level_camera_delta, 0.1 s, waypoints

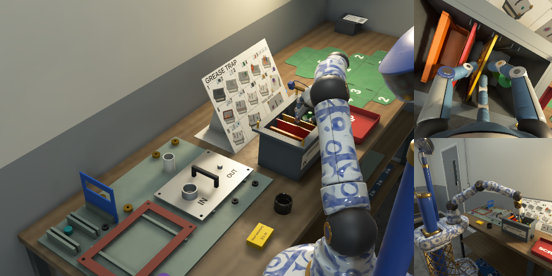R 317 905 1358, -31 93 18, 65 7 76, 22, tips 0 -19 147, 17 9 146, -16 10 146. Base. Camera 1057, 0 59 81, 100 1 0

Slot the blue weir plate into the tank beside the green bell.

R494452495500500500502t500499500i501501500m499501500 B500500500
